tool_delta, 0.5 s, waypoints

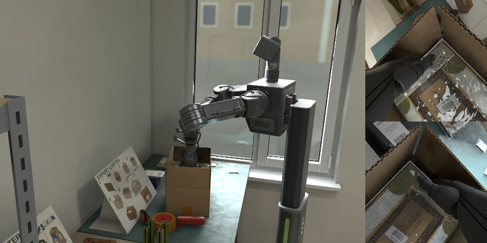R 49 687 1746, -5 78 -63, 7 63 77, 30, tips 58 74 73, 28 112 89, 4 120 94, -17 114 90, -39 95 78. L 42 690 1638, 6 78 62, 6 -63 78, 30, tips 58 -74 73, 27 -112 89, 5 -121 94, -18 -113 90, -39 -96 78. Base. Camera 1714, 1 26 96, 100 -2 0

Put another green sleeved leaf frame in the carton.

R499548570502500500485t500500500i497483511m500500500r500490507 L501453569497500500485t500500500i499515510m501501500r501511508l500500500 B500500500
